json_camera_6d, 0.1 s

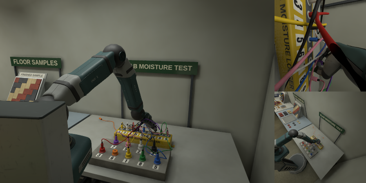R 120 237 1123, 67 69 28, -10 -29 95, 2, tips 19 33 108, 19 56 110, 7 45 62. Base. Camera 597, 0 -97 -25
{"arm": {"position": [0.120, 0.237, 1.123], "rotation": [-0.733, 0.668, 0.127, -0.099, -0.290, 0.952], "gripper": 0.002, "thumb": [0.019, 0.033, 0.108], "index": [0.019, 0.056, 0.110], "middle": [0.007, 0.045, 0.062]}, "base": [0.000, 0.000, 0.000]}

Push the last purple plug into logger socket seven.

{"arm": {"position": [0.118, 0.242, 1.124], "rotation": [-0.698, 0.709, 0.106, -0.134, -0.274, 0.952], "gripper": 0.000, "thumb": [0.022, 0.061, 0.087], "index": [0.025, 0.030, 0.088], "middle": [0.007, 0.045, 0.062]}, "base": [0.000, 0.000, 0.000]}
